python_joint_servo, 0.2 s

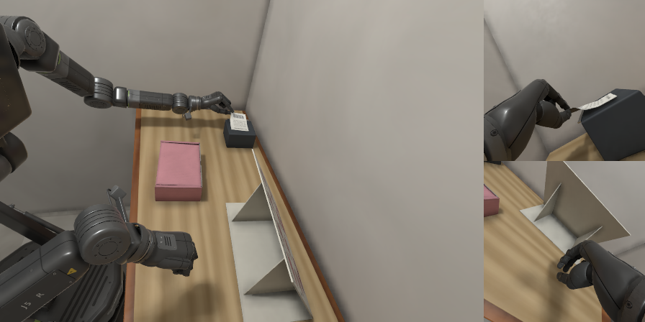R joints 47 36 -41 103 43 -73 19, 540 -149 142, 7 3 -100, 90 43 8, 5, tips 15 37 125, 24 57 125, 6 57 126, -10 40 66, -21 40 60. L joints 13 40 6 66 11 13 26, 585 587 118, 84 21 -50, -48 -12 -87, 0, tips 16 -40 123, 17 -50 125, 6 -44 64, -10 -41 57, -21 -40 52. Torso joints 291. Base. Camera 604 -432 716, 6 76 -65, 98 8 19
right.servo_j([0.815, 0.625, -0.718, 1.804, 0.756, -1.268, 0.332])
right.gripper.move(0.005)
right.move_thumb(0.015, 0.037, 0.125)
right.move_index(0.024, 0.057, 0.125)
right.move_middle(0.006, 0.057, 0.126)
right.move_ring(-0.010, 0.040, 0.066)
right.move_little(-0.021, 0.040, 0.060)
left.servo_j([0.227, 0.690, 0.112, 1.149, 0.191, 0.226, 0.459])
left.gripper.move(0.000)
left.move_thumb(0.016, -0.040, 0.123)
left.move_index(0.017, -0.050, 0.125)
left.move_middle(0.006, -0.044, 0.064)
left.move_ring(-0.010, -0.041, 0.057)
left.move_little(-0.021, -0.040, 0.052)
torso.move(0.291)
base.move(0.000, 0.000, 0.000)

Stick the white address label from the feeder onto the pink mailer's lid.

right.servo_j([0.815, 0.624, -0.719, 1.803, 0.755, -1.268, 0.332])
right.move_thumb(0.015, 0.036, 0.125)
left.servo_j([0.208, 0.726, 0.130, 1.239, 0.207, 0.144, 0.476])
left.move_thumb(0.016, -0.048, 0.121)
left.move_index(0.019, -0.039, 0.121)
left.move_middle(0.006, -0.045, 0.062)
left.move_ring(-0.010, -0.042, 0.056)
